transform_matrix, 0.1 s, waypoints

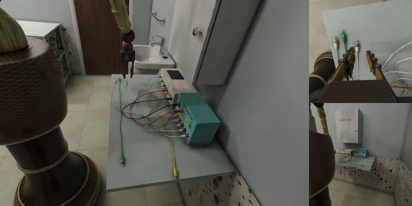R 601 168 79, 6 12 -99, 91 -41 1, 34. Base. Camera 207 -769 604, 46 66 -60, 86 -50 11
matrix: 0.408 0.911 0.063 0.601 0.903 -0.413 0.117 0.168 0.133 0.009 -0.991 0.079; gripper: 0.034
base: 0.000 0.000 0.000

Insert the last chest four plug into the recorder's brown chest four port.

matrix: 0.340 0.939 0.055 0.596 0.930 -0.345 0.130 0.183 0.141 0.007 -0.990 0.078
base: 0.001 0.000 0.000
